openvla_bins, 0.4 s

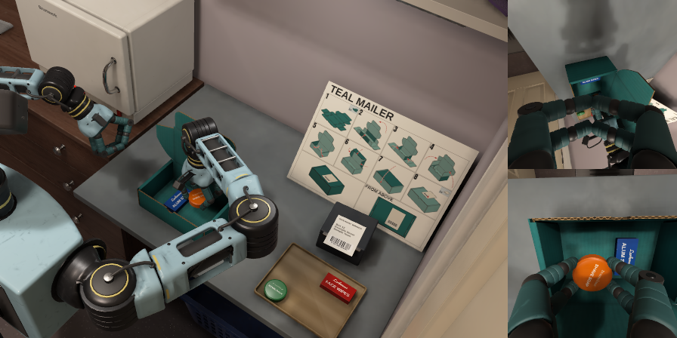R -140 70 1351, -9 67 73, -82 -46 33, 37, tips 19 -26 130, 19 27 131, -19 27 131, -19 -27 130. L -324 -54 1319, 56 62 55, 55 -78 30, 0, tips 19 6 108, 19 -7 109, -19 -7 109, -19 6 108. Base. Camera 1139, 9 -67 -74

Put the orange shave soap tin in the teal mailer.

126 149 151 128 128 128 50 128 128 128 128 128 128 128 128 128 128 128 128 128 128 128 128 128 128 0 128 128 128 128 128 128 128 128 128 128 128 128 128 128 128
